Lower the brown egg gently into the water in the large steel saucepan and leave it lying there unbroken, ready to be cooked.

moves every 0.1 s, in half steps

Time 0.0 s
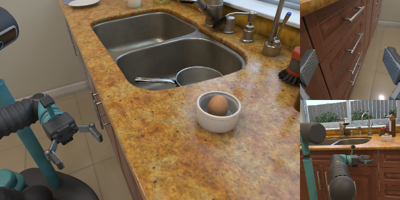C539 R451603332569507428428500431096e345597303

hold
R500494500
R500482500e500482500
R500466500e500464500
R500454500e500456500
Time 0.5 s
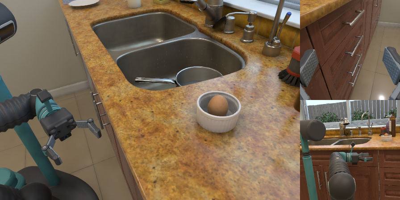C539 R451598332569507428428500431096e345593303

R500450500e500458500
R500452500e500458500
R500456500e500458500
R500458500e500458500
R500460500e500458500
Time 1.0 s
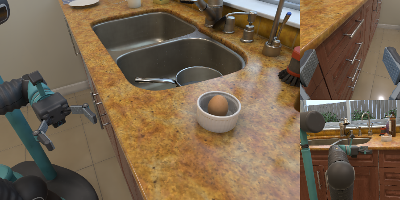C539 R451586332569507428428500431096e345582303

R500466500e500458500
R500480500e500468500
hold
hold
hold
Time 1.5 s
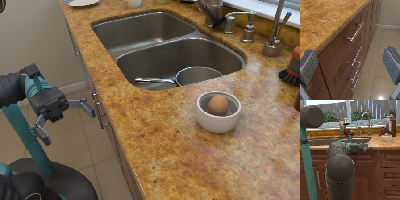C539 R451582332569507428428500431096e345576303

hold
R503496500
R511484505503502503500
R523470511507506507500
R543454522513512512500
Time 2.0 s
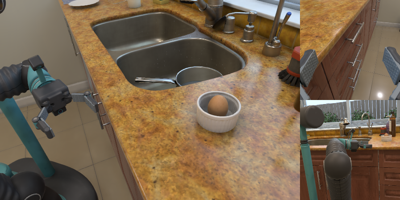C539 R455578333566512426426500433096e347573307

R561444529513516518500
R580450535513516524500
R590460537513514529500
R594468532515506531500
R591472524517496528500
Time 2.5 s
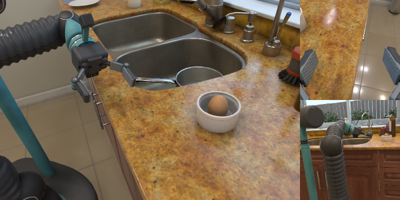C539 R477566342552538423420489441096e366561332

R577472516519486524500
R565470510522480521460
R555470503523476519460
R554476502523476519460
R550478500523476519500
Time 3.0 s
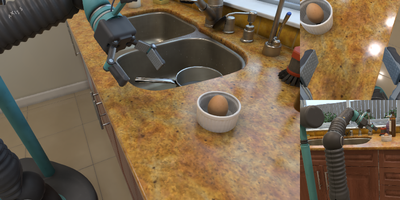C539 R494559344553563443435488425094e379559342

R552480500522476521500
R555484498520476519460
R562492496520476519476
R568498490522478521500
R572506489522478521500
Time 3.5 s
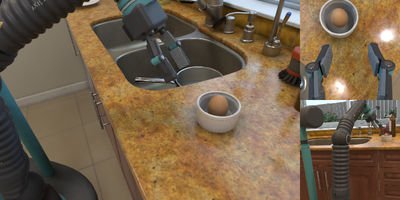C539 R511557343548582469455493411052e399560347

R572514486520478519500
R568520485517480517500
R555522486512486514500
R537518491509490508500
R517508497504494504500
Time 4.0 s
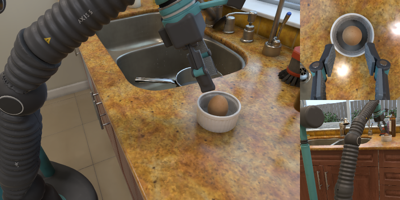C539 R525562340540590487469500405047e424567345

R504502499
hold
hold
R508516494503502506500
R515534490504502510500
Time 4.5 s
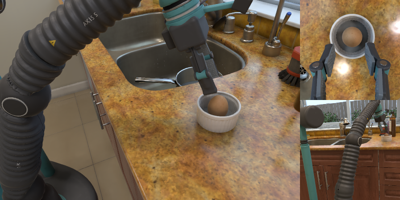C539 R526564339538592487468500405047e426568345

R522546485504502513500
R520544488504502513500
R517544491503502508500
R507534496
R501526499
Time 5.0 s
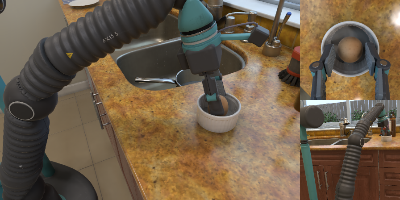C539 R530575337531594489467500406047e430569344

R501526499500500500490
R500518500
R500508500
hold
R500502500
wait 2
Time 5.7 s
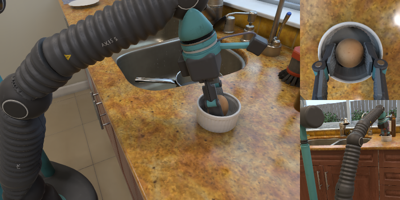C539 R530578337531594489467500406041e427568344

R500486500
R500466500499500496500
R493446502497500492500
R486438509497498489500
R488452536497492489500
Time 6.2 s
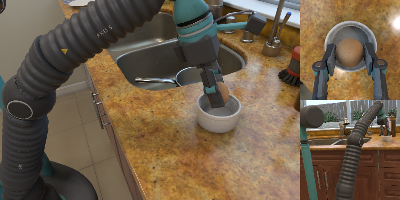C539 R529568338536593488468500405041e428569344

R496472565497486492500
R502492590498482493500
R506504600500480494500
R508506605501478496500
R508506605501478496500
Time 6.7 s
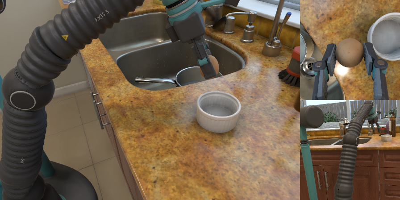C539 R529566361543590493483500401041e426568351

R508508605501478496500
R506508606501478496500
R509508606500478494500
R508508605500476494500
R509516603501474496500
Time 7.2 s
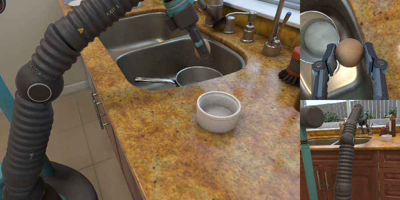C539 R531568389547588502504500400041e428570360

R512526600503474494500
R514540592501480496500
R518556582500488497500
R521574568
R521582553501498499500
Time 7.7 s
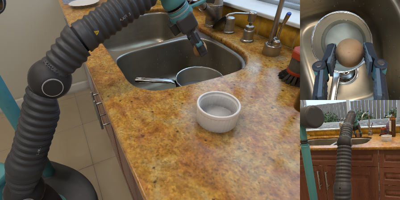C539 R536581412549587509519500402041e430573368

R521586539
R517580528
R513560518
R509540511
R504520504
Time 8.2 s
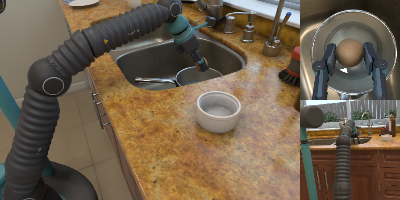C539 R540599420549587510519500402041e429573369

hold
hold
hold
hold
R503512500500500503500
R507526498
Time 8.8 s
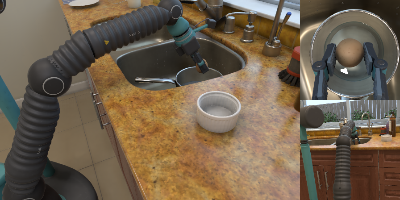C539 R540600420549587510519500402041e430573369

R513542498499500504500
R514550497497502506500
R516556498499502507500
R513554498500500506500
R510548498499500504500
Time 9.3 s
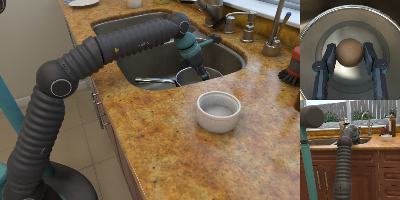C539 R544614420544589508518500402041e434575370

R507538498
R504534499
R501534499
R499534499
R499530499
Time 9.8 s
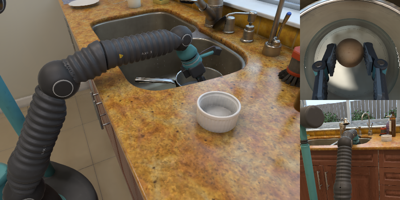C539 R545624419543590508518500402041e434576370

R500522500
R500516500501500501500
R500510500
R500508500
R499506499
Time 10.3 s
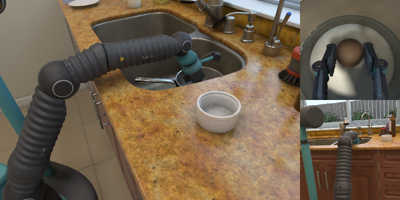C539 R545628420543590508518500402041e434576370

R499502499
hold
hold
R500500500500500500521
R500498500
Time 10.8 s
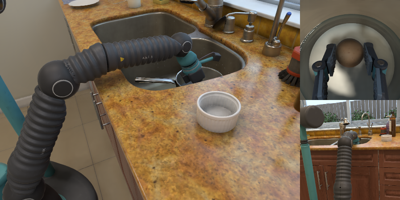C539 R545629419543590508518500402041e434576370

R500484500
R497466500
R496450499
R493440499499500499500
R489432497500500494500
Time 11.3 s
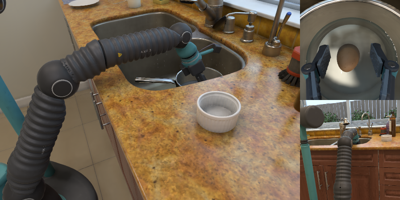C539 R544619419543590508518500402062e434575370

R483424497501500493500
R474414492503500491500
R467410491503500491534
R457408484
R453416480499502499500
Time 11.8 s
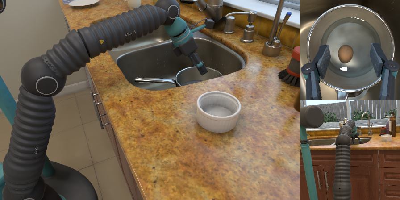C539 R537597417549587509518500402062e426571367

R453424477
R459434480
R469450484
R480466489
R490484493500502500500
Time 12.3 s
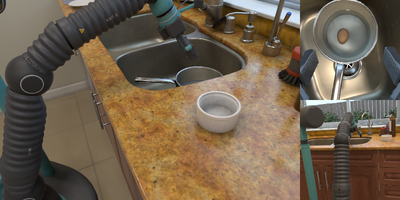C539 R527581412549587508517500402096e420568364

hold
R500500500
hold
hold
hold
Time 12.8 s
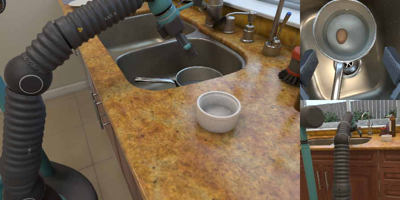C539 R526580412550586508516500401096e420567364

hold
hold
hold
hold
hold
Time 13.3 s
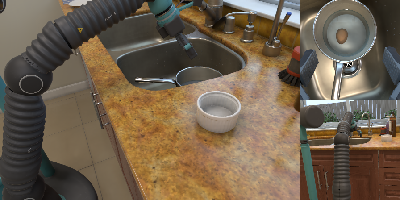C539 R527580412550586508516500401096e420567364

hold
hold
hold
hold
hold
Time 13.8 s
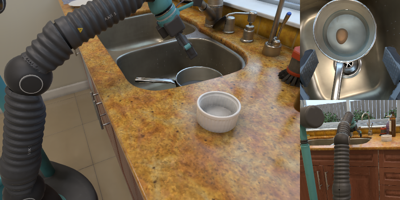C539 R527580412550586508516500401096e420567364

hold
hold
hold
hold
hold
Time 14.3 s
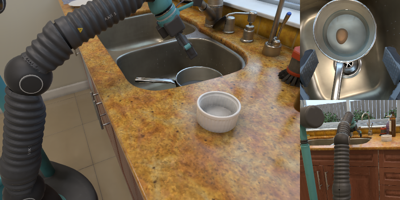C539 R527580412550586508516500401096e420567364

done
